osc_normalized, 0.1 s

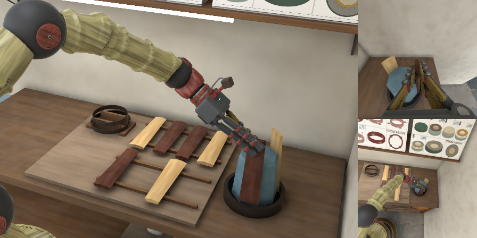R 649 -239 223, 25 -78 -57, -93 -36 8, 12. Base. Camera -133 -713 839, 62 59 -52, 70 -72 1

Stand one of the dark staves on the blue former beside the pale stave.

[-0.030, -0.046, 0.023, -0.002, 0.010, 0.065, 0.99, 0.000, 0.000, 0.000]
